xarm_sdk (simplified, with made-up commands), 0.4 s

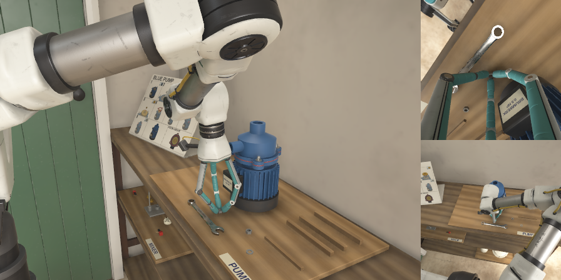R 517 -63 25, 11 0 -99, 96 24 11, 9, tips 0 -11 199, 9 6 199, -9 5 199. Camera 176 -742 460, 40 86 -31, 91 -42 1
arm.set_servo_cartesian([516.8, -63.2, 25.2, 173.8, 1.4, 103.8])
arm.set_gripper_position(45)
arm.move_thumb(0.0, -11.5, 199.0)
arm.move_index(9.4, 5.5, 199.4)
arm.move_middle(-9.4, 5.2, 198.8)

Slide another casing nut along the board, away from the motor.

arm.set_servo_cartesian([517.7, -71.4, 25.1, 173.9, 1.3, 105.2])
arm.set_gripper_position(31)
arm.move_thumb(0.0, -10.3, 198.5)
arm.move_index(7.9, 4.3, 198.7)
arm.move_middle(-8.1, 5.1, 198.6)
